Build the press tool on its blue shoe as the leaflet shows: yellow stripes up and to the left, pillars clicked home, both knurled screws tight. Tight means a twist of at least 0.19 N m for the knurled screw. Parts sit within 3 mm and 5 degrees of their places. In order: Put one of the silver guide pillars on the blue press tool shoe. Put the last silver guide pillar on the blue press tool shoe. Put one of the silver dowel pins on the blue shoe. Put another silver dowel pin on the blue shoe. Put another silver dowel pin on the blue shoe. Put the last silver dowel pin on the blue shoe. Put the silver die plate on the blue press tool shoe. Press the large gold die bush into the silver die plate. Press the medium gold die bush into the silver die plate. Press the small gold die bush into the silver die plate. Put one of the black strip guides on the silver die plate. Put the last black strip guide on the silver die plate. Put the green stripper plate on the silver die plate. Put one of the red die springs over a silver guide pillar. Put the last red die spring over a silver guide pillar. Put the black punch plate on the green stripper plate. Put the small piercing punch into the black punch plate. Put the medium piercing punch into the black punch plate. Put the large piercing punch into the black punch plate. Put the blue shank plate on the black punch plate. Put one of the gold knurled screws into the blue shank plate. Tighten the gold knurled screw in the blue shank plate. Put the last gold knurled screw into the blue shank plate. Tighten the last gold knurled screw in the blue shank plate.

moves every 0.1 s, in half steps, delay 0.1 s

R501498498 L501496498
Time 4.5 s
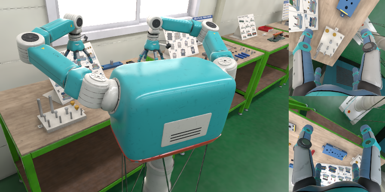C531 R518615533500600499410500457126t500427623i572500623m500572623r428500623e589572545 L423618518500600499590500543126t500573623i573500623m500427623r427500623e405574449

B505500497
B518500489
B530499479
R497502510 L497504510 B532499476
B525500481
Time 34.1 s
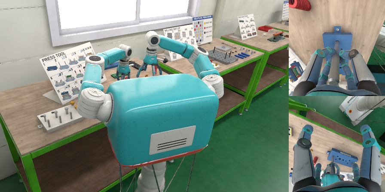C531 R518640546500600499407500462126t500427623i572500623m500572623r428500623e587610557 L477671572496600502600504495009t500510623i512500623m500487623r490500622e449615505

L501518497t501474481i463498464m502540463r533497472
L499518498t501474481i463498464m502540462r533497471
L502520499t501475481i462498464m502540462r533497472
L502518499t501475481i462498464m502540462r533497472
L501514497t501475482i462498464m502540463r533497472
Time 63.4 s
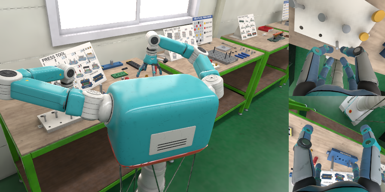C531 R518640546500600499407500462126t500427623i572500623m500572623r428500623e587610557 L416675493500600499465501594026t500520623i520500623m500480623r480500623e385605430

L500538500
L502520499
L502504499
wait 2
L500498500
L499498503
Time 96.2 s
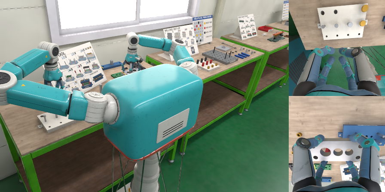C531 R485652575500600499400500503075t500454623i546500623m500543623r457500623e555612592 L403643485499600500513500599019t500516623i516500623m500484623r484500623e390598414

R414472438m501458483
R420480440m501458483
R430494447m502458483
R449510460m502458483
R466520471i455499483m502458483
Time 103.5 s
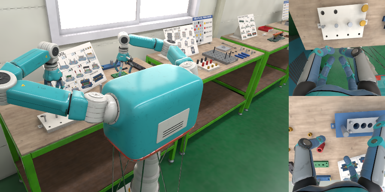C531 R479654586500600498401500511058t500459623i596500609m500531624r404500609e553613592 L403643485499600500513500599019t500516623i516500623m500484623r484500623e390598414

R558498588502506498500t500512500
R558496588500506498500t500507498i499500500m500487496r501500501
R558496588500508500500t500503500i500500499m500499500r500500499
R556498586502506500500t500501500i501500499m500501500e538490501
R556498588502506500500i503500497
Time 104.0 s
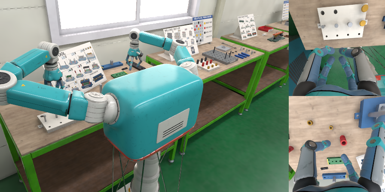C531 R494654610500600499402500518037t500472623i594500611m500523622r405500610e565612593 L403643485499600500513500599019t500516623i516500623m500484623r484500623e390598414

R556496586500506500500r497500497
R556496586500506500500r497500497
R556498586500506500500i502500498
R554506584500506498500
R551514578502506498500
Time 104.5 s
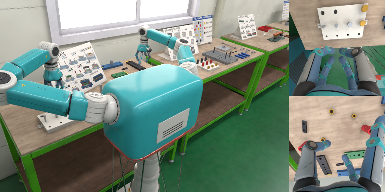C531 R509654635500600498403500523041t500472623i594500611m500527623r407500611e567612593 L403643485499600500513500599019t500516623i516500623m500484623r484500623e390598414

R536526557502504500500i502500498
R525538538502504500500
R516544523
R511548513i502500498
R506550506
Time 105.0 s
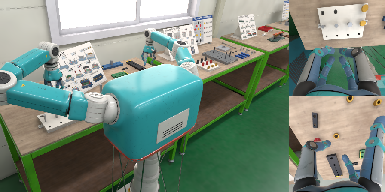C531 R517665648501600499404501526041t500472623i593500612m500527623r407500611e565617593 L403643485499600500513500599019t500516623i516500623m500484623r484500623e390598414

R502550502i502500498
R500550498i502500498
R500550498i504500496
R500546498e498516500
R502538498
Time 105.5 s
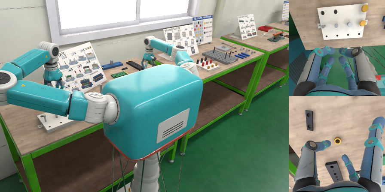C531 R517679648501600499404501526041t500472623i592500613m500527623r407500611e565623593 L403643485499600500513500599019t500516623i516500623m500484623r484500623e390598414

R502518500
hold
hold
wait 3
R500498498
hold
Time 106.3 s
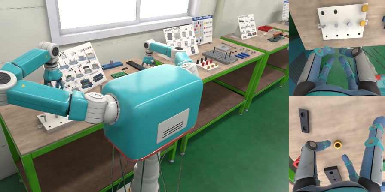C531 R517683648501600499404501526041t500472623i592500612m500527623r407500611e565624593 L403643485499600500513500599019t500516623i516500623m500484623r484500623e390598414

hold
R502498500
hold
R500500500
R498514500498500500500
R496532502
R496538502
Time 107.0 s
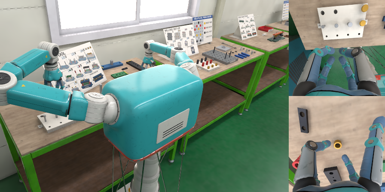C531 R517685648501600499404501526041t500472623i592500612m500527623r407500611e563625593 L403643485499600500513500599019t500516623i516500623m500484623r484500623e390598414

R498532502
R502516500
hold
R502498498
hold
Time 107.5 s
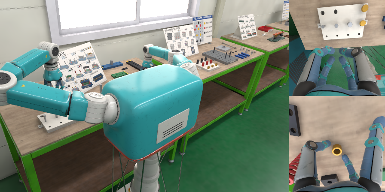C531 R516692649501600498404501527041t500472623i592500612m500527623r407500611e560629592 L403643485499600500513500599019t500516623i516500623m500484623r484500623e390598414

Rt500504500m500496500r497500497
Rt500505500m500495500
Rt500505500m500495500
Rt500505500m500495500
Rt500505500m500495500
Rt500505500m500495500
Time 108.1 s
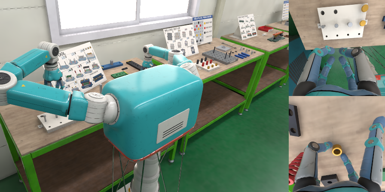C531 R516692649501600498404501526029t500479623i592500612m500521623r407500612e560629592 L403643485499600500513500599019t500516623i516500623m500484623r484500623e390598414

Rt500505500m500495500
Rt500505500m500495500
Rt500501500m500497500
Rt500506497i503500497m500491495r497500498
Rt500511494i501500499m500482490r499500500
Rt500516491i498500502m500477486r503500502
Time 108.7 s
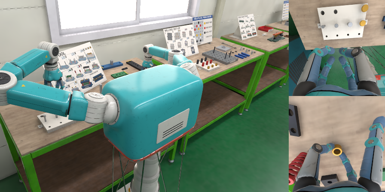C531 R516692649501600498404501527020t500483624i592500612m500517624r407500612e560629592 L403643485499600500513500599019t500516623i516500623m500484623r484500623e390598414

R500494500i496500503r506500505
R500478500t500516491i496500503r506500505
R500456498i496500503r504500503
R498432498i496500503
R490418493
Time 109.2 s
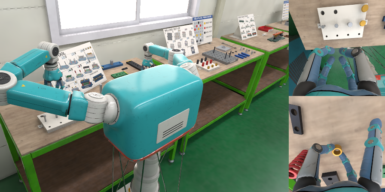C531 R516686649501600498404501526018t500484623i587500616m500516623r413500616e561625593 L403643485499600500513500599019t500516623i516500623m500484623r484500623e390598414

R461428479
R430448465
R409464455500502500500
R405472453
R407476451500502500500e435484485
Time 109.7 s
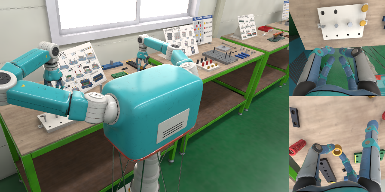C531 R500672641501600498404501527018t500484623i584500618m500516623r414500617e551620592 L403643485499600500513500599019t500516623i516500623m500484623r484500623e390598414

R407476449
R412474442
R419476430500502502500
R431474421
R444472412500502500500
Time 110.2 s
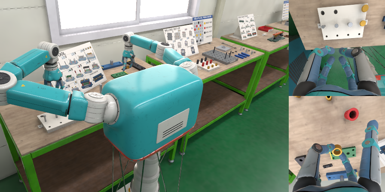C531 R476666625500600498404501529018t500485623i584500618m500516623r415500617e538617587 L403643485499600500513500599019t500516623i516500623m500484623r484500623e390598414

R457472405500502500500
R469474400500502500500e508490501
R483476397
R492476393500502500500
R498478392500502500500
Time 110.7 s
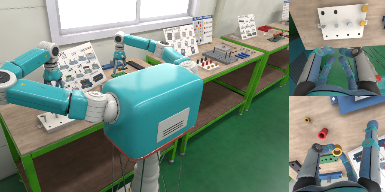C531 R467659598501600499405501530018t500485623i584500618m500516623r415500617e539615588 L403643485499600500513500599019t500516623i516500623m500484623r484500623e390597414

R498476394500502502500
R497480396
R499486400500502500500e482492493
R498502416
R498518438
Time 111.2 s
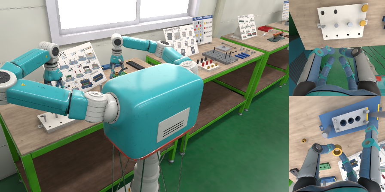C531 R467655570500600500405500532018t500485623i584500618m500516623r415500617e536614586 L403643485499600500513500599019t500516623i516500623m500484623r484500623e390597414

R501532462
R502536476498500500500
R501540486
R501542492
R500542496
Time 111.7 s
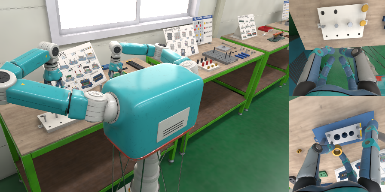C531 R467665562501600499405501532018t500485623i584500618m500516623r415500617e535621586 L403643485499600500513500599019t500516623i516500623m500484623r484500623e390597414

R502540498
R502538498
R502534498
R500520500
R500504500
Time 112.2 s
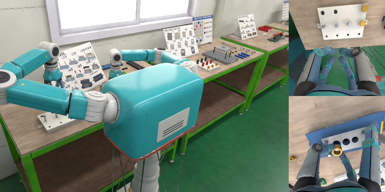C531 R467676561501600499405501532018t500485623i584500618m500516623r415500617e536626586 L403643485499600500513500599019t500516623i516500623m500484623r484500623e390597414

hold
hold
R502502500502508502500
R502508500502514504500
R504512498502514504500
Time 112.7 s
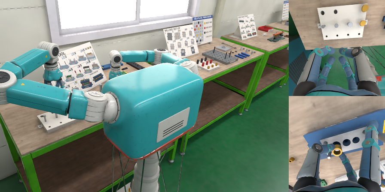C531 R467678562499600500407499537018t500485623i584500618m500516623r415500617e536627586 L403643485499600500513500599019t500516623i516500623m500484623r484500623e390597414

R504510498502512504500
R502510500502508502500
R502508500
R500506498
R500506498
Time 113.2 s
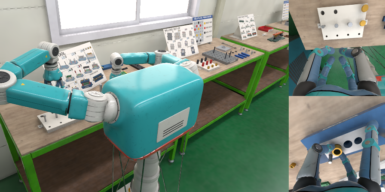C531 R467681562497600501409497542017t500484623i584500618m500515622r415500617e537629586 L403643485499600500513500599019t500516623i516500623m500484623r484500623e390597414

hold
hold
R502492500
R502486500
R500486500
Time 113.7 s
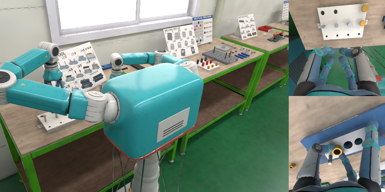C531 R467680562498600501409498542017t500485623i584500618m500516622r415500617e537629586 L403643485499600500513500599019t500516623i516500623m500484623r484500623e390597414

R500492498
hold
hold
R502500498504500500500
R502502496508500501500
R500504496
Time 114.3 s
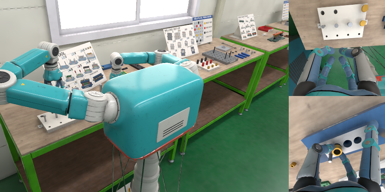C531 R467680562497600503409496542017t500485623i584500618m500516622r415500617e537628586 L403643485499600500513500599019t500516623i516500623m500484623r484500623e390597414

R500506498
hold
hold
R502492498
R502486498
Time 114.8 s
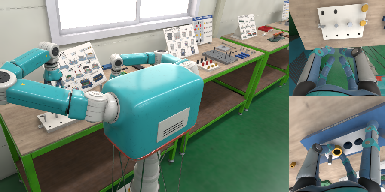C531 R467681562497600504409496542017t500485623i584500618m500516622r415500617e537629586 L403643485499600500513500599019t500516623i516500623m500484623r484500623e390597414

hold
R500494500
hold
hold
R500498498502498500500
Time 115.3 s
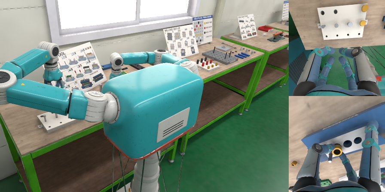C531 R467680562497600504409496542017t500485623i584500618m500516622r415500617e537628586 L403643485499600500513500599019t500516623i516500623m500484623r484500623e390597414

R500502500
R500504500502500502500
R502506500
R502504498
hold
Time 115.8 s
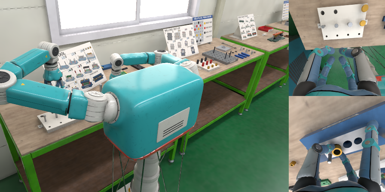C531 R467681562496600506409494542017t500484623i584500618m500515622r415500617e537629586 L404643485499600500513500599019t500516623i516500623m500484623r484500623e390597414

hold
Rm500479489r501500501
R502500500
R502498500
R502494500
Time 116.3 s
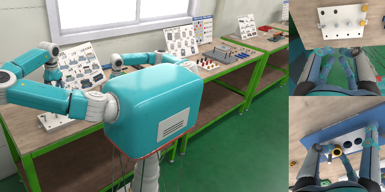C531 R467681562496600506409494542017t500484623i584500618m500516622r415500618e537629586 L403643485499600500513500599019t500516623i516500623m500484623r484500623e390597414

R502490500
R500488498
hold
hold
hold
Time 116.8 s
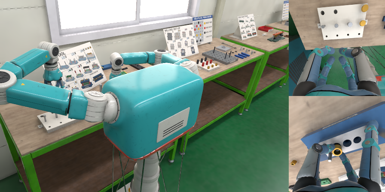C531 R467680562496600505409495542018t500485622i584500618m500516623r416500618e537628586 L403643485499600500513500599019t500516623i516500623m500484623r484500623e390597414

R502500498500500502500
R502502498
R502506498500500502500
R502506498
R502504498
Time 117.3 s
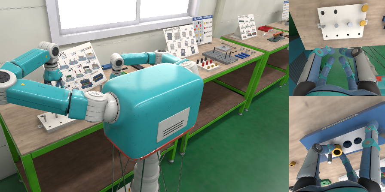C531 R467681562495600505409493542018t500485622i584500618m500516623r416500618e537629586 L403643485499600500513500599019t500516623i516500623m500484623r484500623e390597414

hold
hold
R502494498
R502488498
Rm500478487
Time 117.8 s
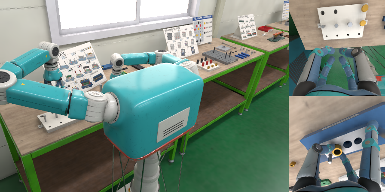C531 R467680562495600505409493542018t500485622i584500618m500516623r416500618e538629586 L403643485499600500513500599019t500516623i516500623m500484623r484500623e390597414

R500492498
hold
hold
R502500498500500502500
R502504498
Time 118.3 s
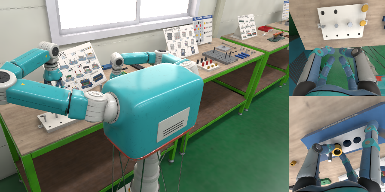C531 R467680562495600505409493542018t500485622i584500618m500516623r416500618e538628586 L403643485499600500513500599019t500516623i516500623m500484623r484500623e390597414

R502506498
R500506498
hold
hold
R500500500
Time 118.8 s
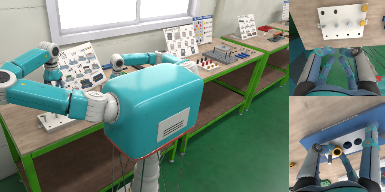C531 R467681561494600505409493542017t500485622i584500618m500516623r416500618e538629586 L404643485499600500513500599019t500516623i516500623m500484623r484500623e390597414

hold
hold
R500492500
R500486500
hold
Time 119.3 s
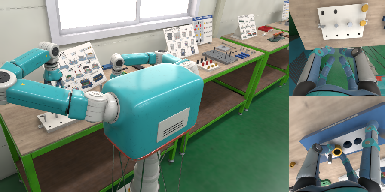C531 R467680562494600505409493542017t500485622i584500618m500516623r416500618e538629586 L403643485499600500513500599019t500516623i516500623m500484623r484500623e390597414

R502492498
hold
hold
R500500498
R500504500
R502506500
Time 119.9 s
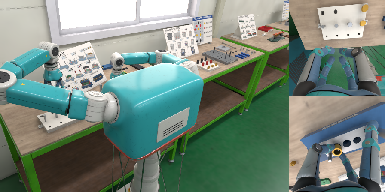C531 R467680561494600505409493542017t500485622i584500618m500516623r416500618e538629586 L403643485499600500513500599019t500516623i516500623m500484623r484500623e390597414

R502506498
hold
hold
R502500500500500498500
hold
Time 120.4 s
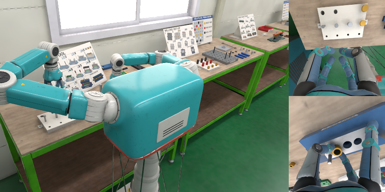C531 R467681561494600505409493542017t500485622i584500618m500516623r416500618e538629586 L403643485499600500513500599019t500516623i516500623m500484623r484500623e390597414

hold
R500494498
R500486498
hold
R502492500
